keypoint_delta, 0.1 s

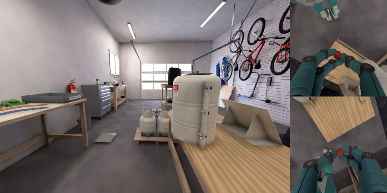R 412 -148 184, 10 99 3, 87 -7 -49, 3, tips 0 -9 144, 12 13 146, -12 8 146. L 149 -136 131, 2 100 0, -47 1 88, 0, tips 0 11 145, 12 -13 146, -12 6 142. Base. Head 34 9. Camera 1068, 0 15 99, 100 0 0

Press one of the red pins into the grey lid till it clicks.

R500500500504500498497501502t500525485i500472485m500484492 L501500500499501501499501501t500483492i500524487m500505497 B492515498 E500500
